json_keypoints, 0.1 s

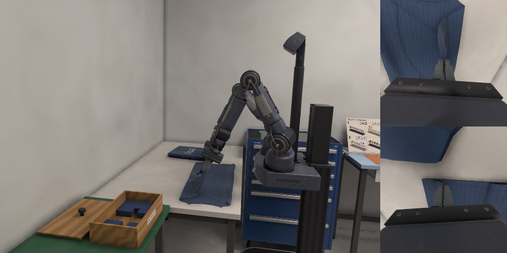R 495 -324 47, 33 0 -95, -95 0 -33, 2. L 447 186 125, 38 0 -92, 92 0 38, 3. Base. Camera 266 1645 614, 18 -97 -17, -98 -18 2
{"right": {"points": [455.5, -324.0, 160.8, 505.1, -323.9, 51.0, 484.2, -323.9, 43.8]}, "left": {"points": [400.8, 186.2, 235.8, 457.6, 185.9, 129.4, 436.2, 185.9, 120.5]}, "base": [0.0, 0.0, 0.000]}

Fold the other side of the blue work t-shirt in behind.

{"right": {"points": [452.3, -324.0, 159.5, 502.1, -324.0, 49.8, 483.3, -324.0, 43.1]}, "left": {"points": [390.7, 185.2, 228.4, 448.4, 185.5, 122.7, 429.0, 185.5, 114.2]}}
